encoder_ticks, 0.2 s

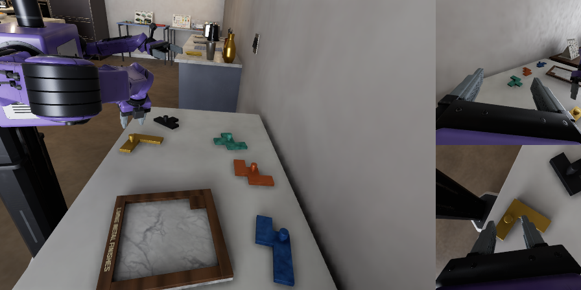R joints 108 56 67 138 -54 -62 157, 300 -60 102, -18 46 -87, 93 36 0, 50. L joints 138 111 48 128 -28 -39 122, 475 268 288, 63 -78 -7, -78 -61 -15, 94. Torso joints 746. Base. Camera 373 -857 482, 27 82 -51, 96 -26 9
3280,2687,2807,3617,1438,1340,3832,50,3619,3312,2592,3505,1727,1609,3432,94,746,0,0,2048

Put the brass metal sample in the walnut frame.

3260,2654,2783,3616,1378,1364,3851,50,3619,3313,2592,3506,1728,1608,3431,94,746,0,0,2048
